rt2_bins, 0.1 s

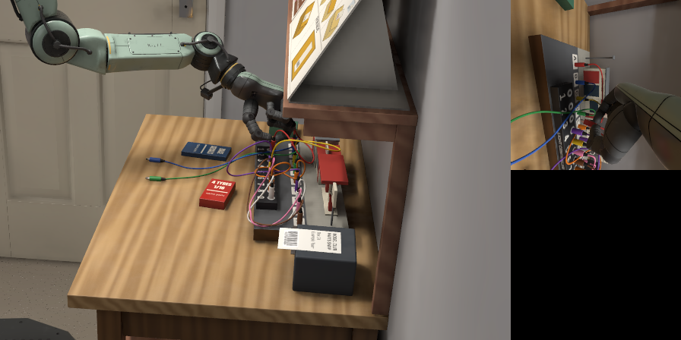R 676 -14 101, 15 -75 -64, 98 21 0, 0, tips 22 41 129, 25 65 131, 8 54 76, -13 52 67. Camera 402 -1720 866, 12 89 -44, 99 -11 5

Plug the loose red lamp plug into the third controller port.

0 128 128 128 128 128 128 255 128 128 128 128 128 128 128 127 129 128 127 129
